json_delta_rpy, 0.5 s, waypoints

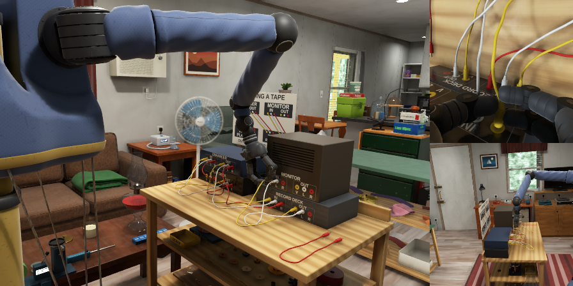R 778 -379 917, 3 -43 -90, 15 89 -42, 1, tips 0 -14 158, 15 5 159, -15 12 159. Base. Camera -413 -1041 1319, 77 61 -18, 62 -78 3

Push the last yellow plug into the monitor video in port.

{"arm": {"position": {"x": 11.3, "y": -2.5, "z": 1.2}, "rotation": {"roll": -0.1, "pitch": -0.1, "yaw": 0.0}, "thumb": {"thumb_x": 0.0, "thumb_y": 12.5, "thumb_z": -7.2}, "index": {"index_x": 0.0, "index_y": -9.3, "index_z": -5.6}, "middle": {"middle_x": 0.0, "middle_y": -9.9, "middle_z": -4.7}}, "base": {"forward": 0.1, "left": 0.0, "turn_left": 0.0}}
